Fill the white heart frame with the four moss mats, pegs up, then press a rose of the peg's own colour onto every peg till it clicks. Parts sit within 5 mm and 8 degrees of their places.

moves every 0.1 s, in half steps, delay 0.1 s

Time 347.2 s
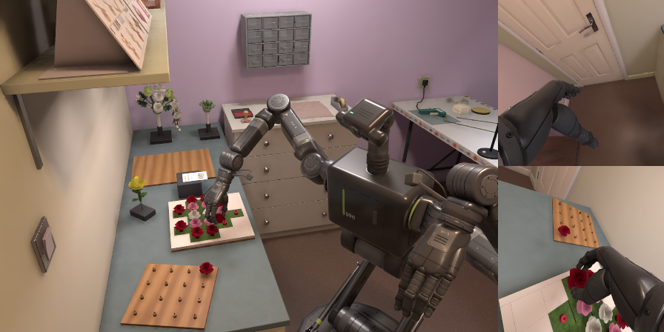C527 R465712550499600500439500421038t515520624i523573625m506573625r490542556l478542551e529632623 L575635382500600500575500567096t515512623i521394624m504394625r487393622l472396602e642646388

R518538585500478500500
R510550549501484498500
R504548518
R499530502503496499500
hold
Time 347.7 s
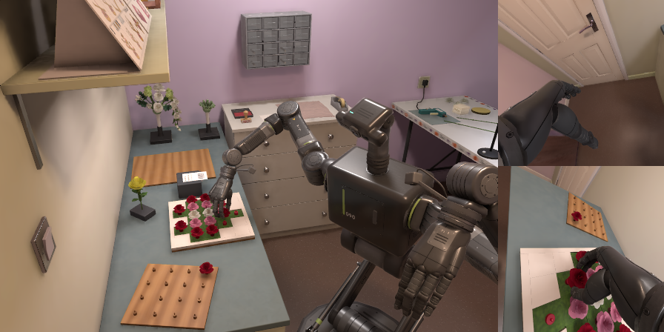C527 R469721570500600499453499412038t515520624i523573625m506573625r490542556l478542551e538642629 L575635383500600500575500567096t515512623i521394624m504394625r487393622l472396602e641646388

R501498498
hold
hold
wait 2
R499498497
hold
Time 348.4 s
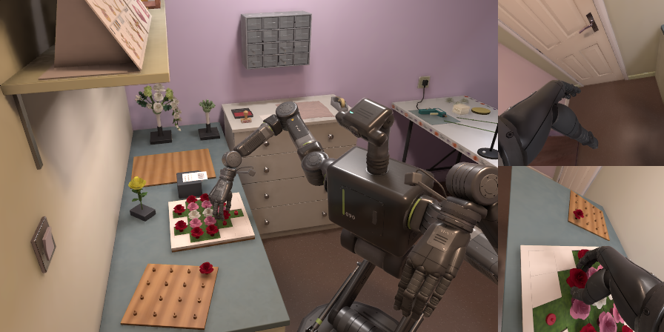C527 R469723570500600500453500412038t515520624i523573625m506573625r490542556l478542551e538642629 L575635383500600500575500567096t515512623i521394624m504394625r487393622l472396602e641646388

hold
hold
R500504496
R501510494
R501514494
R500516496
